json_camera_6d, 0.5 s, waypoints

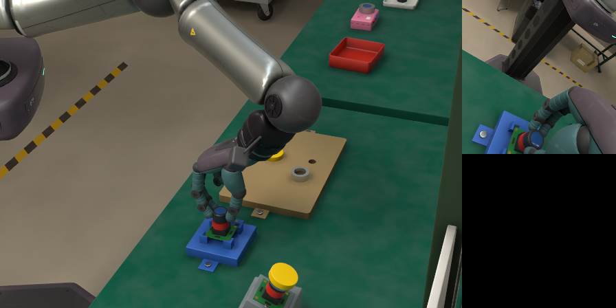R -16 87 1180, 3 84 54, -86 -25 44, 18, tips 15 29 125, 24 62 125, 6 63 124, -10 43 56, -22 42 51. Camera 1577, -3 -84 -54
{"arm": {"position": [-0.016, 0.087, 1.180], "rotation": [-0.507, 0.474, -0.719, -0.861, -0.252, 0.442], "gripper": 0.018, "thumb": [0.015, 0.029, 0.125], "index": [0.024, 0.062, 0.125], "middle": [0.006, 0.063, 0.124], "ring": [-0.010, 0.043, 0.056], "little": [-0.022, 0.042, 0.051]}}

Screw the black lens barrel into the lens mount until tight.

{"arm": {"position": [-0.017, 0.086, 1.180], "rotation": [-0.516, 0.473, -0.714, -0.856, -0.259, 0.447], "gripper": 0.027, "thumb": [0.015, 0.023, 0.125], "index": [0.024, 0.068, 0.125], "middle": [0.007, 0.068, 0.125], "ring": [-0.010, 0.042, 0.057], "little": [-0.021, 0.040, 0.052]}}
